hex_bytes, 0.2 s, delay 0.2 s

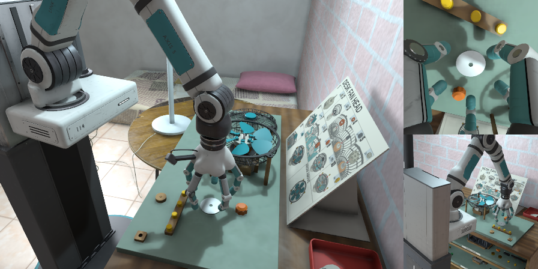R 25 500 535, 0 100 0, 71 0 70, 89, tips 0 -58 147, 48 -16 147, 29 40 147, -29 40 147, -47 -16 147. Base. Camera 567, 0 52 85, 100 0 0

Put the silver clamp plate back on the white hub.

80080080080080080094480085B8007E780A80180080080080D7EC80180C80B801800800800
